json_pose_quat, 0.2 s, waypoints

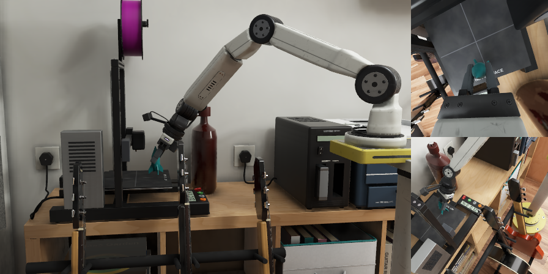R 621 -390 151, 52 -15 -84, -28 -96 0, 20. Camera 647 877 406, -14 -98 -15, -99 14 0
{"arm": {"position": [0.621, -0.390, 0.151], "rotation": [0.038, 0.949, -0.135, 0.282], "gripper": 0.020}}

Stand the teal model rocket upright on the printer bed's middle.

{"arm": {"position": [0.668, -0.399, 0.145], "rotation": [0.035, 0.950, -0.127, 0.282], "gripper": 0.016}}
